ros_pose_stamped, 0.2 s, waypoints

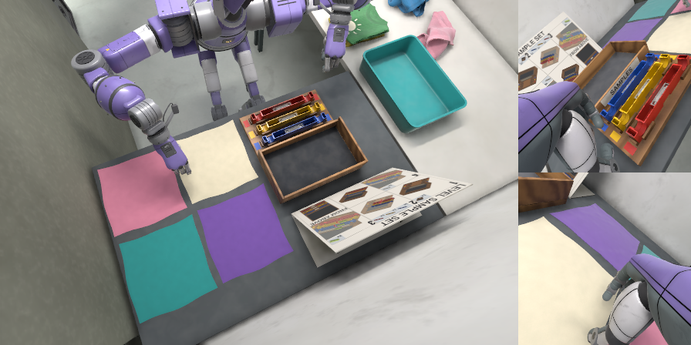R 567 -296 54, 0 0 -100, 96 27 0, 28, tips 15 17 125, 15 76 126, 6 44 74, -10 40 66. L 384 262 159, 0 -3 -100, -95 32 -1, 14, tips 17 -26 107, 17 -67 108, 7 -44 74, -10 -40 66. Base. Camera 938 -177 933, -29 13 -95, 30 95 4
right_pose: {position: {x: 0.5674, y: -0.2964, z: 0.0539}, orientation: {x: -0.606, y: -0.795, z: -0.001, w: 0.002}}
right_gripper: {position: 0.0278}
right_thumb: {thumb_x: 0.0149, thumb_y: 0.0172, thumb_z: 0.1245}
right_index: {index_x: 0.0152, index_y: 0.0763, index_z: 0.1256}
right_middle: {middle_x: 0.0065, middle_y: 0.0439, middle_z: 0.0744}
right_ring: {ring_x: -0.0102, ring_y: 0.0403, ring_z: 0.0660}
left_pose: {position: {x: 0.3843, y: 0.2624, z: 0.1589}, orientation: {x: 0.581, y: -0.814, z: 0.012, w: 0.011}}
left_gripper: {position: 0.0143}
left_thumb: {thumb_x: 0.0174, thumb_y: -0.0263, thumb_z: 0.1066}
left_index: {index_x: 0.0171, index_y: -0.0673, index_z: 0.1082}
left_middle: {middle_x: 0.0066, middle_y: -0.0438, middle_z: 0.0736}
left_ring: {ring_x: -0.0100, ring_y: -0.0402, ring_z: 0.0658}
base: {forward: 0.0000, left: 0.0000, turn_left: 0.000}

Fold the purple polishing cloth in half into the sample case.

right_pose: {position: {x: 0.5674, y: -0.2964, z: 0.0538}, orientation: {x: -0.601, y: -0.799, z: 0.000, w: 0.001}}
right_gripper: {position: 0.0274}
right_thumb: {thumb_x: 0.0150, thumb_y: 0.0170, thumb_z: 0.1245}
right_index: {index_x: 0.0152, index_y: 0.0764, index_z: 0.1256}
right_middle: {middle_x: 0.0064, middle_y: 0.0432, middle_z: 0.0740}
left_pose: {position: {x: 0.3860, y: 0.2663, z: 0.1561}, orientation: {x: 0.595, y: -0.803, z: 0.020, w: 0.018}}
left_gripper: {position: 0.0154}
left_thumb: {thumb_x: 0.0174, thumb_y: -0.0264, thumb_z: 0.1065}
left_index: {index_x: 0.0171, index_y: -0.0673, index_z: 0.1081}
left_middle: {middle_x: 0.0066, middle_y: -0.0438, middle_z: 0.0725}
left_ring: {ring_x: -0.0100, ring_y: -0.0402, ring_z: 0.0659}
base: {forward: 0.0000, left: -0.0002, turn_left: 0.001}
